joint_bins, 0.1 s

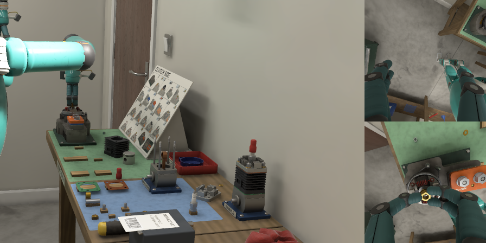R joints 96 12 -70 65 86 -92 -168, 464 104 113, 1 0 -100, -51 -86 0, 8, tips 0 -14 129, 12 11 130, -12 11 131. L joints 20 124 2 111 -53 91 -66, 308 407 303, 0 0 -100, 0 -100 0, 126, tips 0 75 145, 12 -74 147, -12 -74 147. Torso joints 486. Base. Camera -516 -1712 544, 63 75 -22, 77 -63 6

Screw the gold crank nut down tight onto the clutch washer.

127 128 128 128 127 129 128 0 128 128 128 128 128 128 128 128 128 128 128 128 128 128 128 128 255 128 128 128 128 128 128 128 128 128 128 128 128 128
